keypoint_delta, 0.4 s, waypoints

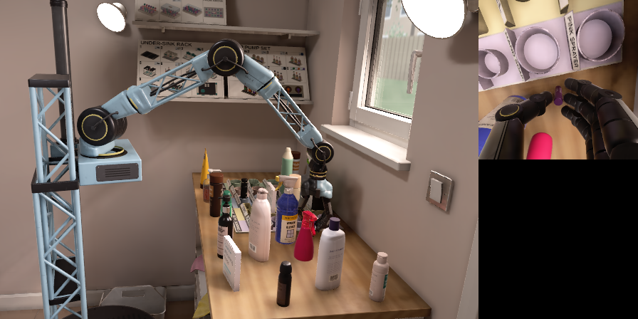R 301 590 1356, 0 100 0, 99 0 -11, 19, tips 0 -22 176, 30 20 178, 0 20 178, -30 18 178. Camera 644, 1 25 97, 100 -4 0

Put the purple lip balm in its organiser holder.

R500500500506500499494500500t500502501i500494500m500499500r500492500
